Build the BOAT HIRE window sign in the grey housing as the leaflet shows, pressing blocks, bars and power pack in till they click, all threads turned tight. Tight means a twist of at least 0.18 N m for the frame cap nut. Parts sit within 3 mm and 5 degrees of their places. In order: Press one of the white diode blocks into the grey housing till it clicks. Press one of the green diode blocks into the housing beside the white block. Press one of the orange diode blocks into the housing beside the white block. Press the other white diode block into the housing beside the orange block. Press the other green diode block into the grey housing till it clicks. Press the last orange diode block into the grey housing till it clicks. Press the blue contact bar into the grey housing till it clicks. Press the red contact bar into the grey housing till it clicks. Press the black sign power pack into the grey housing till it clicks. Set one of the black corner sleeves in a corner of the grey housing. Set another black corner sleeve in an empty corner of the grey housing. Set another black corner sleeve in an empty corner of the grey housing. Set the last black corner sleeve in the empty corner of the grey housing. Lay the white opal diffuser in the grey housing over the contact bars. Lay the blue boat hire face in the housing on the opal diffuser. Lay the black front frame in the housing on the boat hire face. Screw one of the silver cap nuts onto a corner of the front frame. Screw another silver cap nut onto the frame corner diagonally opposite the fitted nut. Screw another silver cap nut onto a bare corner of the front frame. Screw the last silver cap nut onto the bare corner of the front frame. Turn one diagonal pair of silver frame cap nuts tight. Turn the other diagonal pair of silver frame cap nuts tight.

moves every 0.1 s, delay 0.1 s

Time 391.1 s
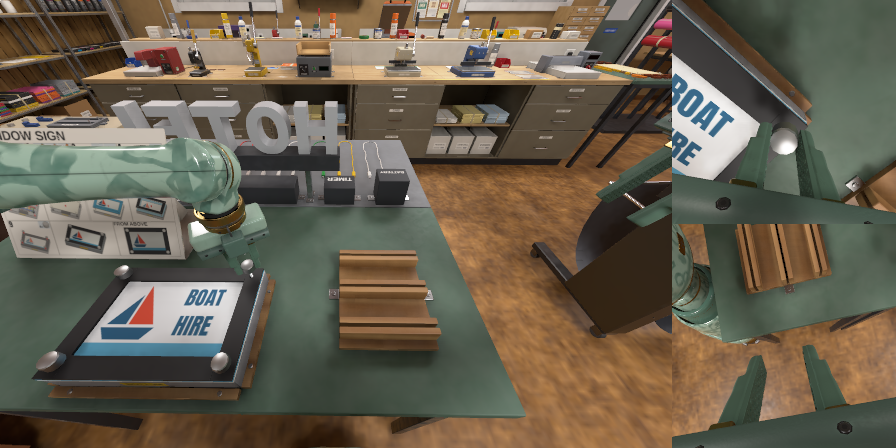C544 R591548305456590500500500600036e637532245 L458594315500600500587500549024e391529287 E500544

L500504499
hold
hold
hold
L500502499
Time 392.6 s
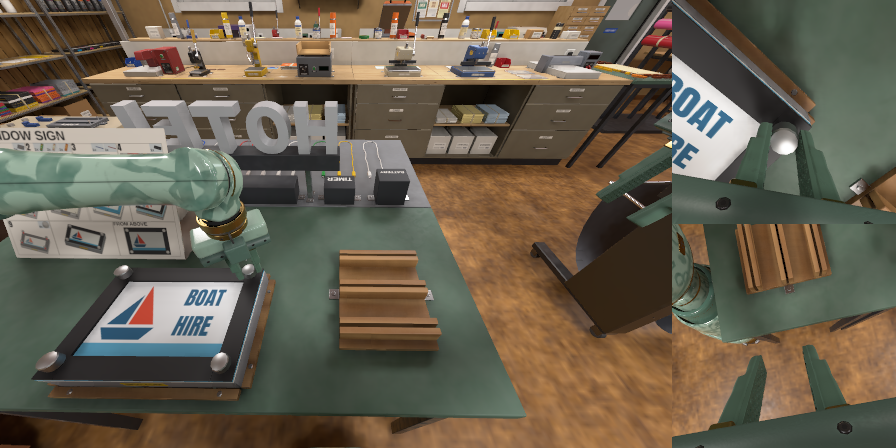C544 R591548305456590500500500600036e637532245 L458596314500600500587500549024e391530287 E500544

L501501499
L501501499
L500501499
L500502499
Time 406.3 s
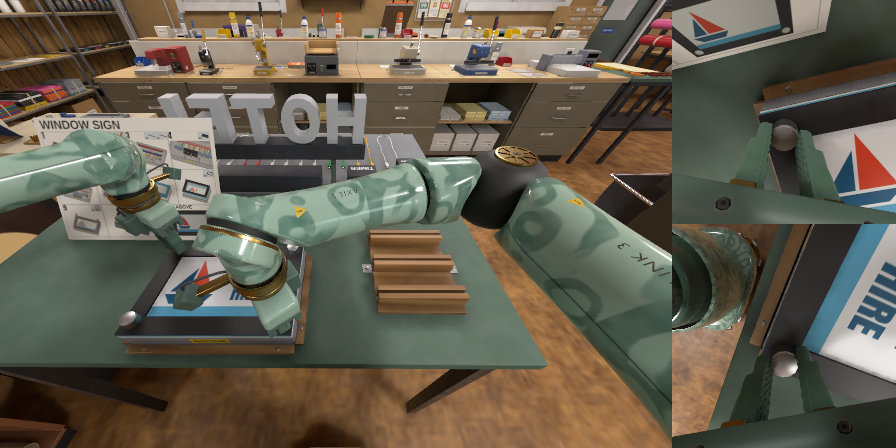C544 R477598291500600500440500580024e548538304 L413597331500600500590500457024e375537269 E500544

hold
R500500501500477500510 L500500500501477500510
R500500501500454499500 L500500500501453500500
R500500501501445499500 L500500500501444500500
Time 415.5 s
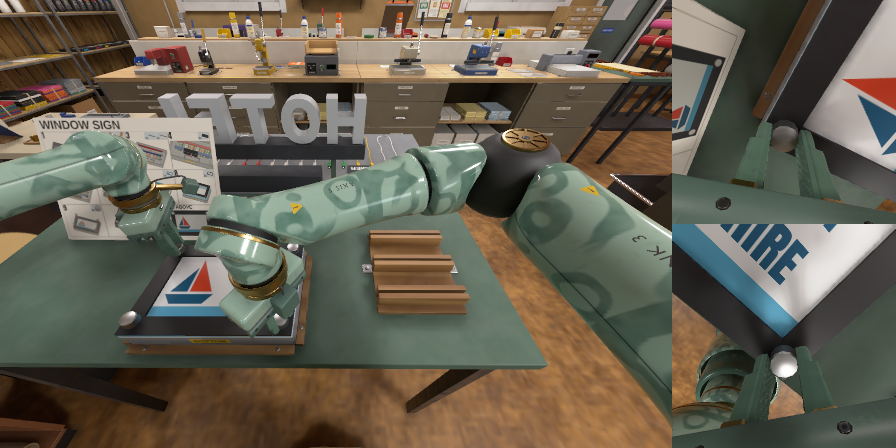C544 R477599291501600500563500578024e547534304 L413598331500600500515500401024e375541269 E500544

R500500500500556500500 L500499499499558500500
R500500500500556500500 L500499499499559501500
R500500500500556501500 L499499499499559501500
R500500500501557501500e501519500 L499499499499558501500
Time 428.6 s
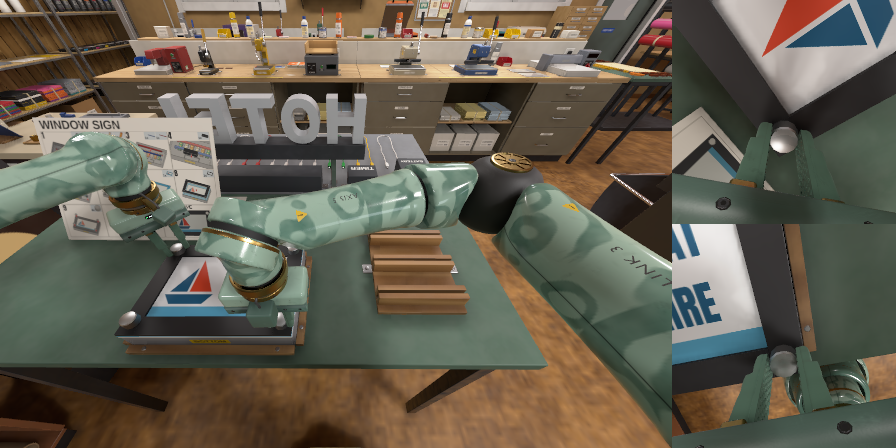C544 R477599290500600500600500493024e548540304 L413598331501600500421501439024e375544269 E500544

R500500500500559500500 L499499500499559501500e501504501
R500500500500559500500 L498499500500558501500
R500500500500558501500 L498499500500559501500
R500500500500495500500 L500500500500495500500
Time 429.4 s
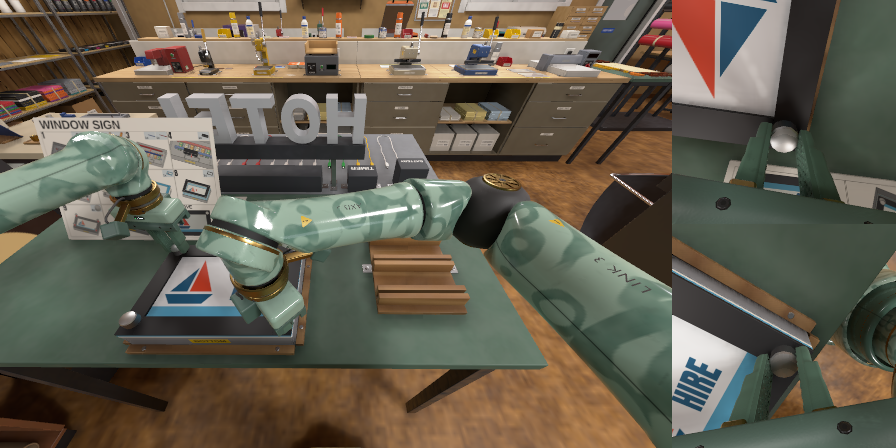C544 R477599291500600500569500428024e548547304 L414598331501600499400501507024e375547269 E500544

L500499499500515500500
L500499499500529500500
L500499500500523500500
L500500500500510500500
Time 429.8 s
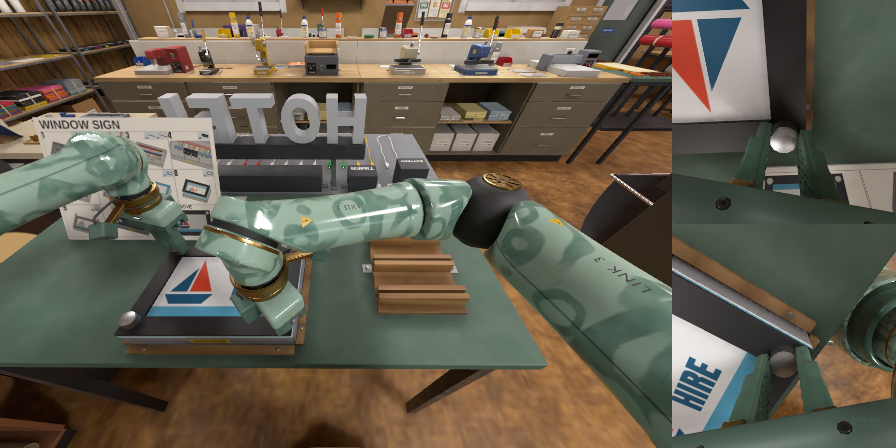C544 R477599291500600500569500428024e548547304 L414598331501600499405501531024e375548269 E500544

hold
hold
R500500499500518500500 L500500500500502500514
R500500499500536500500
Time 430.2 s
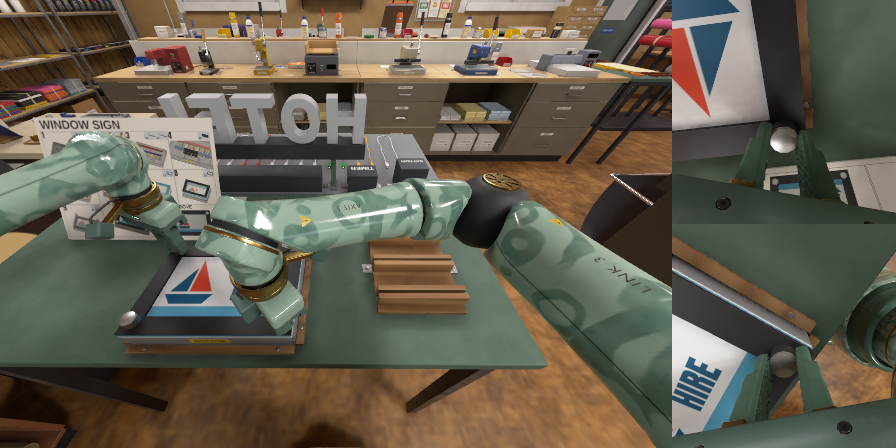C544 R477599291500600500567500426024e548547304 L414598331501600499406501534024e375548269 E500544

R500500499500543500500
R500500499500545500500 L500499499
R500500499499545500500
R500500499499541500500e499517497
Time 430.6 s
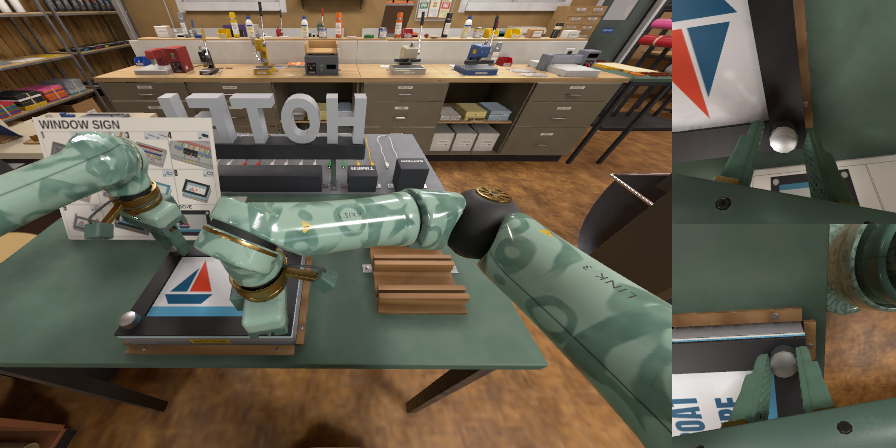C544 R477599290500600500509500400024e548552303 L413598331501600499407501536038e375548269 E500544

R500500500500498500500
hold
hold
hold
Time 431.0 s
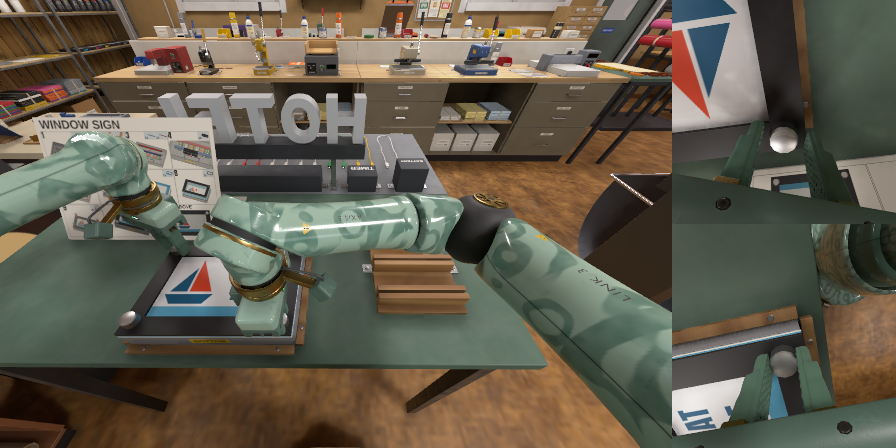C544 R477599291500600500502500400024e548554303 L413598331501600499407501536038e375548269 E500544

hold
R500500499500515500500
R500500499500530500500
R501500499500524500500
hold
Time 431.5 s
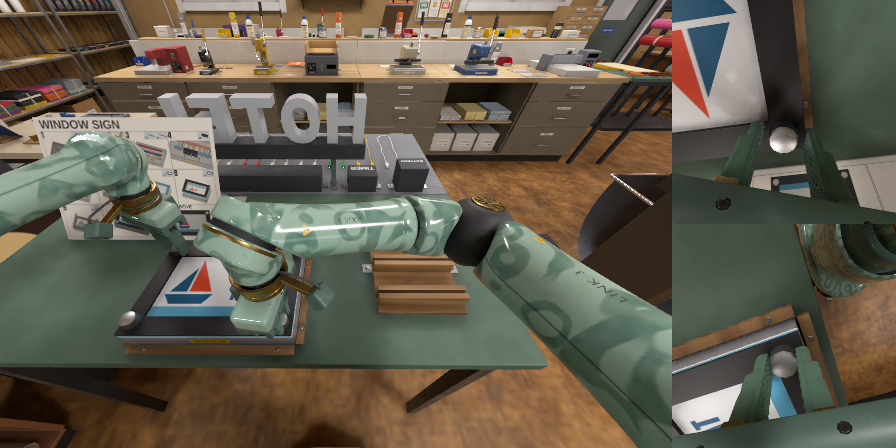C544 R477599290500600500481500402024e547555303 L413598331501600499407501536038e375548269 E500544

hold
R500500500500502500514
hold
R500499499
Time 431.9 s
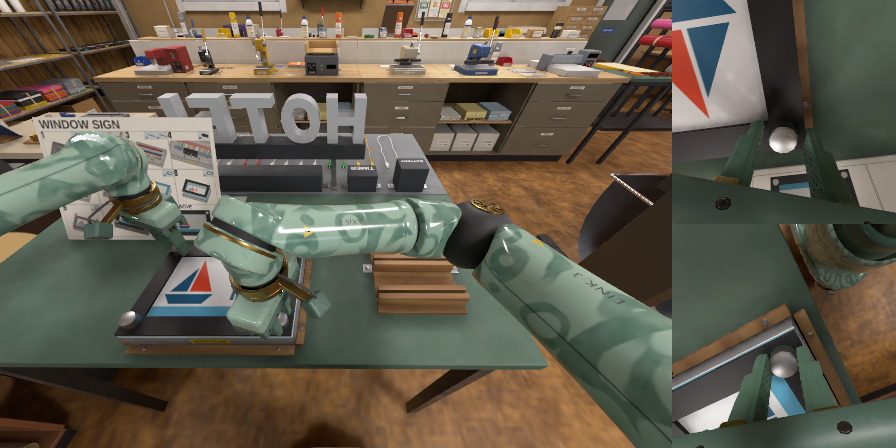C544 R477599291500600500474500404037e547556303 L413598331501600499407501536038e375548269 E500544

R500499499
hold
hold
R500492501500475500500 L500492497500475500500
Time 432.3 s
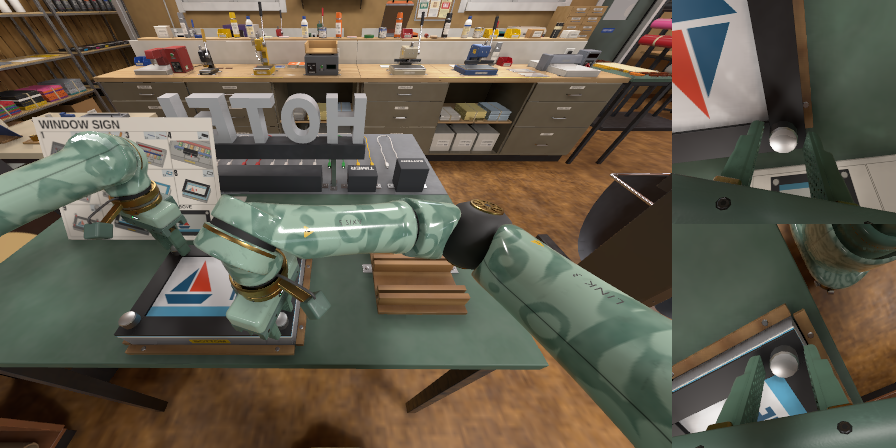C544 R477599290500600500473500404038e547556303 L413598331501600499407501536038e375548269 E500544

R500485504500451500504 L500484495500451500504
R501484507500442500500 L501483490500442500500
R501488510500441500500 L501487486500441500500
R500490513500442500500 L500491484500441500500
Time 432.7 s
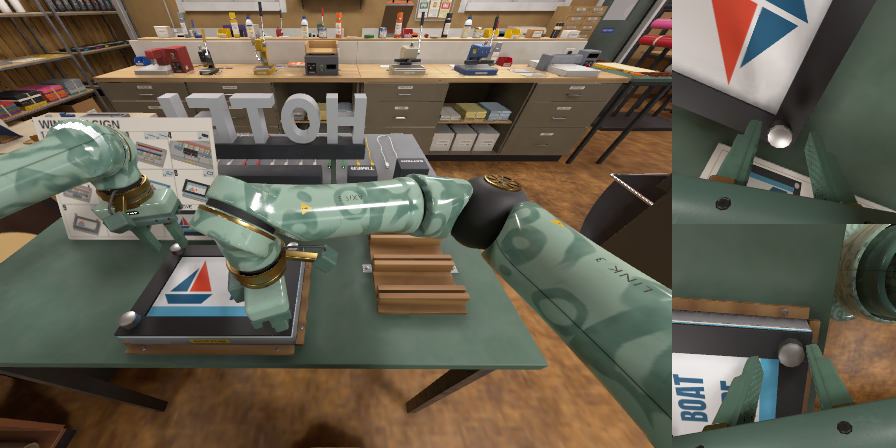C544 R477594293500600500541500409042e548547304 L414592328501600499405501468042e374544268 E500544

R500493515500442500500 L500494482500441500500
R500495516500441500500 L501496481500441500500
R501496517500442500500 L501498481500441500500
R501498517500442500500 L500499480500441500500
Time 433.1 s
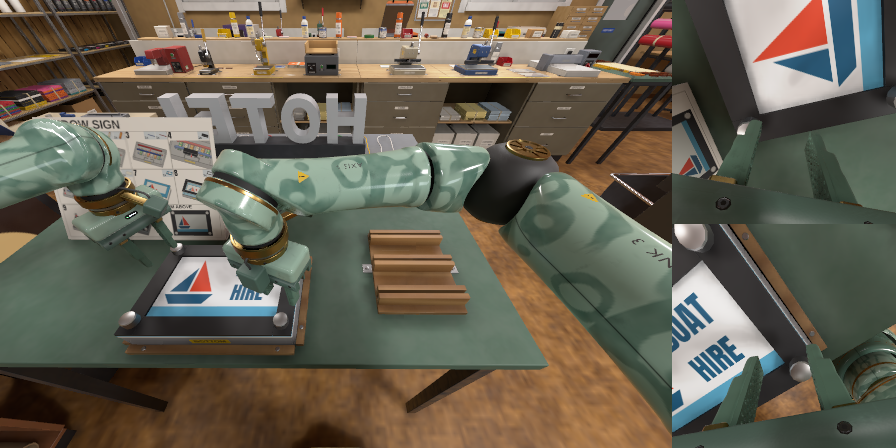C544 R477591300500600500596500473042e549537304 L414590321501600500465500406042e371540262 E500544

R500499517500441501500 L500499480500441500500e494492486
R500499517500441501500 L500499480500441500500e494492485
R501499518500442500500e499493499 L501499480500441500500
R501499518500442500500e498493499 L501500480500441499500
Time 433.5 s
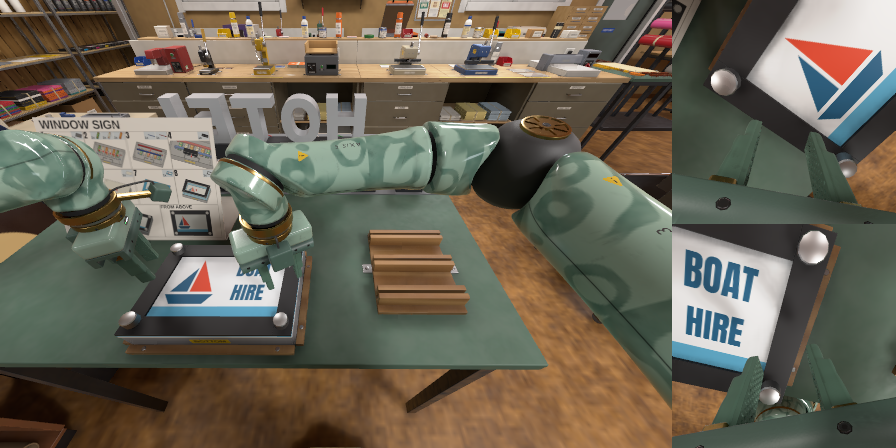C544 R477591308500600500582500557042e550531304 L413590312500600500551500414042e368538255 E500544

R500500517500441500500 L500500480500441499500
R500499517501441500500 L500499480500441500500
R501499517501441501500 L500499480500441500500
R501499518500441501500 L500500481500441499500
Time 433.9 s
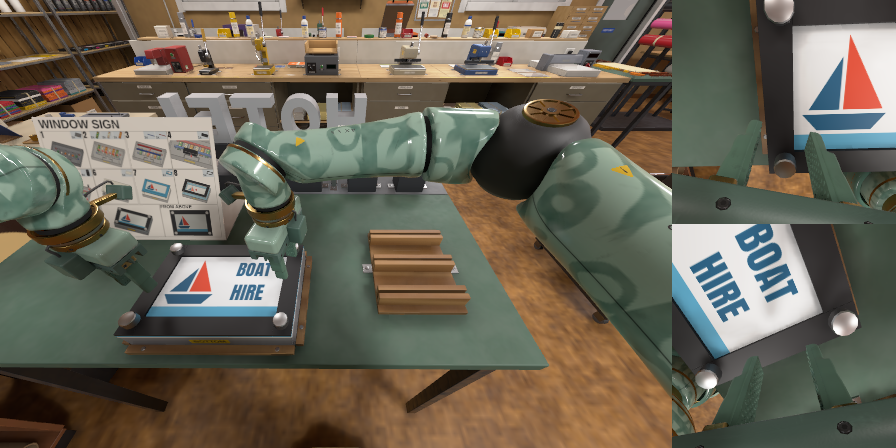C544 R478591315501600500508500600042e548527303 L413590303500600500599500485042e366537249 E500544

R501500518500442500500 L500500481500441499500
R500500517500442500500 L500501482500441500500
R500500516500441500500 L500502484500441500500
R501501515501441500500 L501504486500441499500
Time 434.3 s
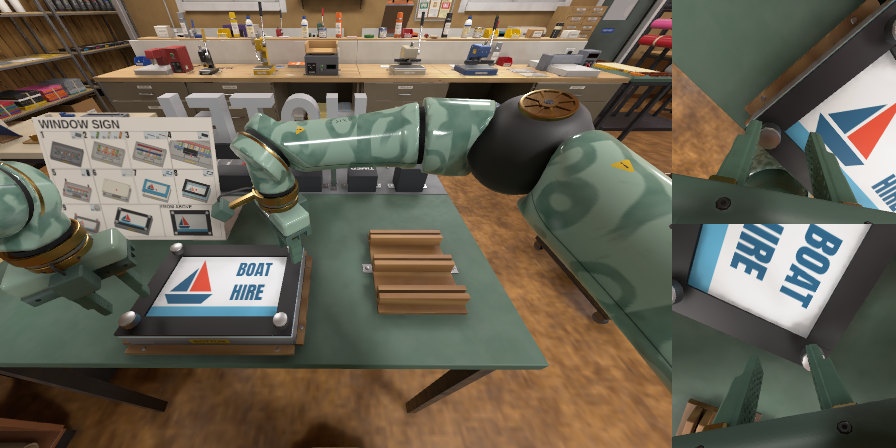C544 R478591323500600499429501570042e546525302 L413591295500600500574500567042e364538242 E500544

R501502514501442500500 L501506487501445499500
R500504512500441500500 L500504492500466500500
R500506511500445500500 L500501497500488500500
R500504507500466500500
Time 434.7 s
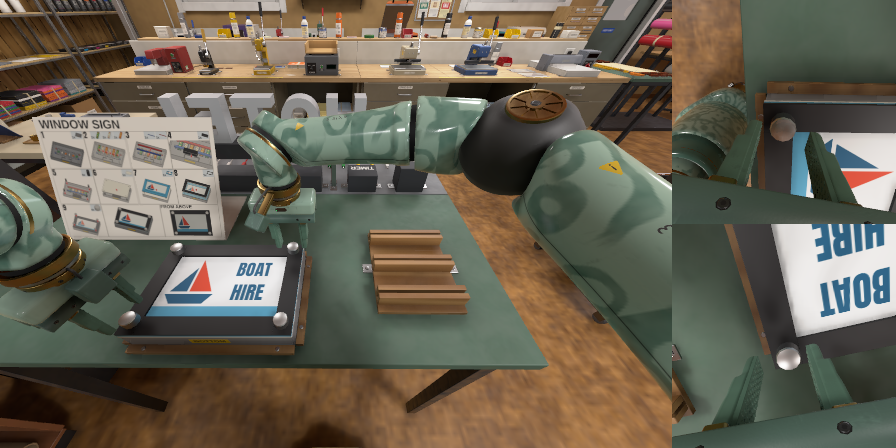C544 R478592329500600500401500490042e544524302 L413593291500600500520500598042e363539238 E500544

R500501502500488500500
hold
hold
hold
R500504499501500500496 L500504499500500500496
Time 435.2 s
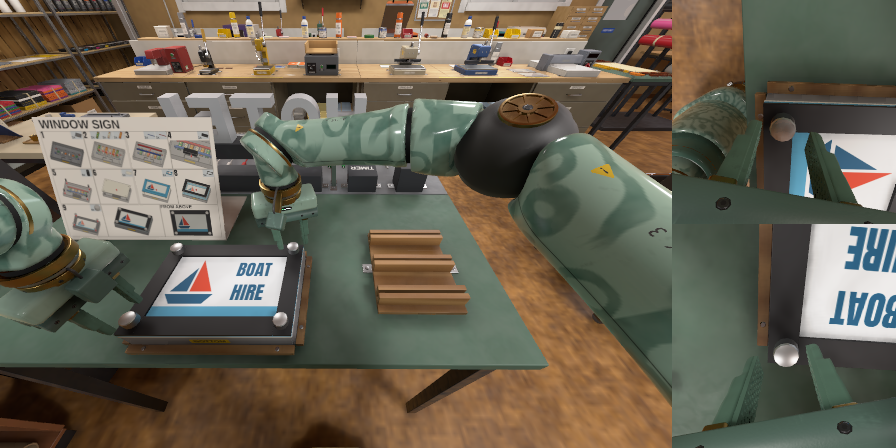C544 R478593330500600500405500470042e543525302 L413593291500600500519500598042e363539238 E500544

R499508499501500500492 L500508499499500500492
R499512500 L500512499
R499513500500500501484 L500513499500500500484
R500508500 L500508499
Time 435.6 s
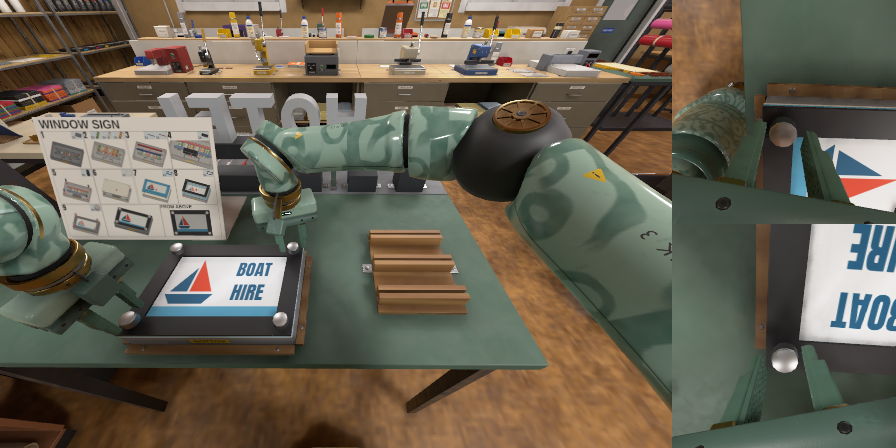C544 R477597330500600501405501470034e542527302 L413596291500600499519501598034e363540238 E500544

hold
hold
R500506499499504499500 L500505499499504500500
R500506499499524499490 L500505499499524500490
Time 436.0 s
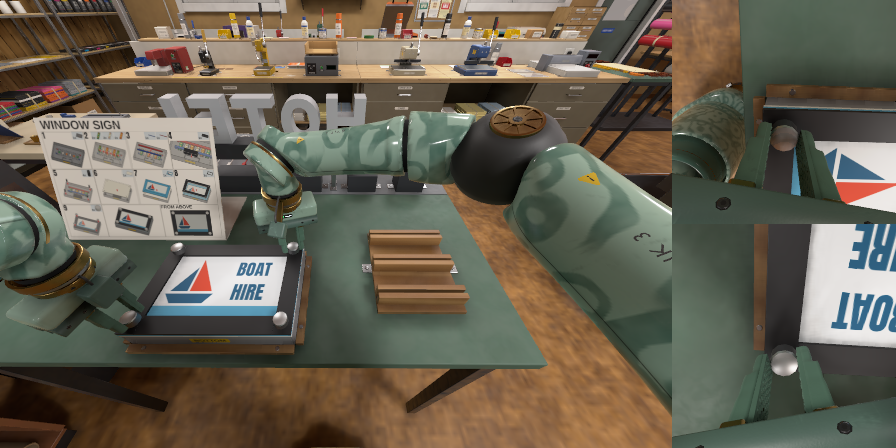C544 R477597331499600501405500470025e543528303 L413597292500600500519500598025e363540238 E500544

R500506499499546500500 L500505499499546500500
R501506499499556500500e502509502 L500505500499557500500
R501506500499558500500e502510502 L500505500498559501500
R501506500499558500500e502508501 L500505500498559501500
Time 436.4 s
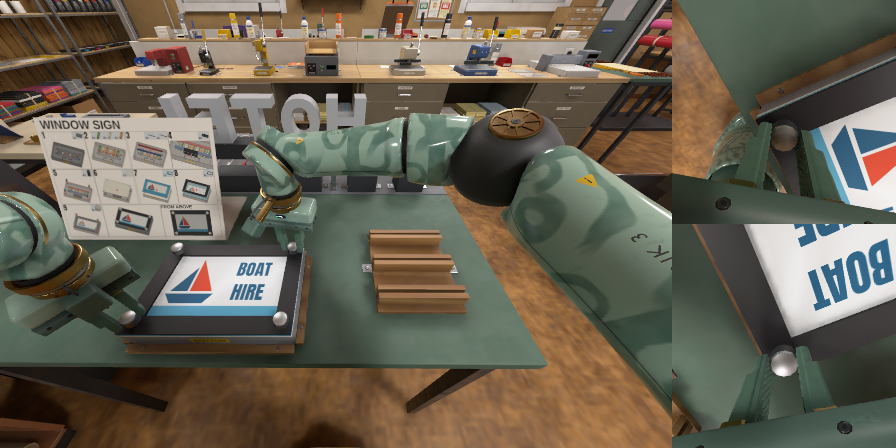C544 R477598331500600501403499526024e543529303 L413597292500600501569499572025e363540238 E500544

R501506499499558500500e502508501 L500505500498559500500
R501506499499558500500 L500505500499558500500
R502506499499559500500 L500505500499559500500
R502506499498559500500 L500505500499559501500
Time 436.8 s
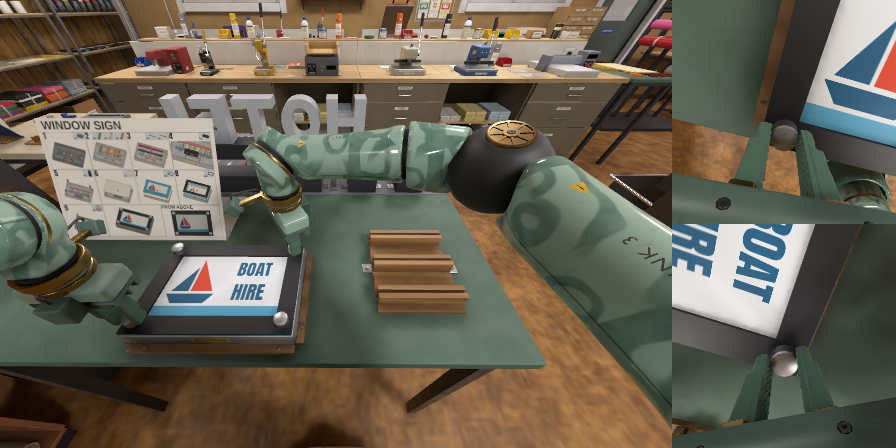C544 R477598331499600501457499590024e543532303 L413597292500600500600500494025e363540238 E500544

R502506498498558500500 L500505500499559501500
R502506498499558500500 L500505500499559500500
R502506498499559500500 L500505500499559500500
R502506498498559499500 L500505500499558500500
